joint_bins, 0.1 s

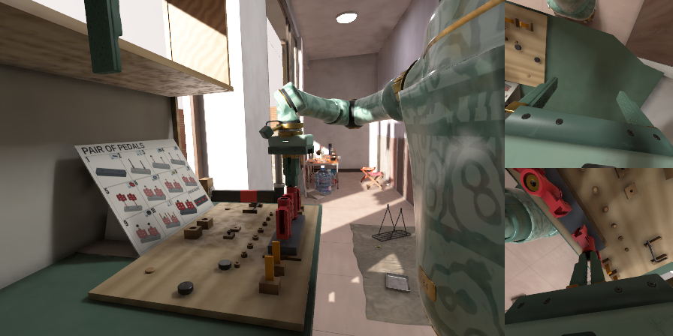R joints 80 75 -65 133 130 -120 -150, 371 -314 943, 0 0 -100, 92 -39 0, 8. L joints 136 51 -99 101 163 -131 99, 460 268 1141, 0 0 -100, 0 100 0, 110. Torso joints 267. Base. Camera 299 397 1078, 24 -96 -13, -97 -24 -5

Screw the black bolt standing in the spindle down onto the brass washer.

131 128 125 128 128 129 157 0 128 128 128 128 128 128 128 255 128 128 128 128
